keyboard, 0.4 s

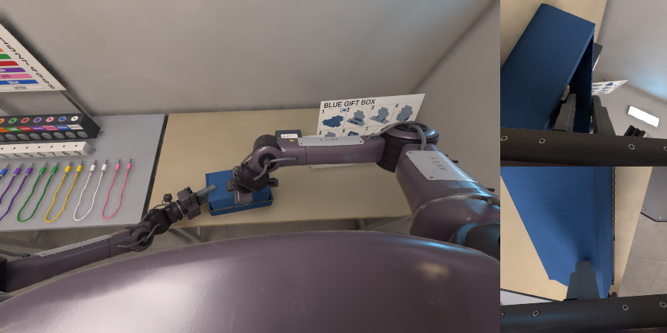R -54 630 261, -30 93 20, 11 24 -96, 0. L -139 670 276, 77 21 60, -2 -94 35, 20. Base. Camera 773, 0 87 49, 100 0 0

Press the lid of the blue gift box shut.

R> d3 f3 w3 l1 L> a18 r6 s14 x1
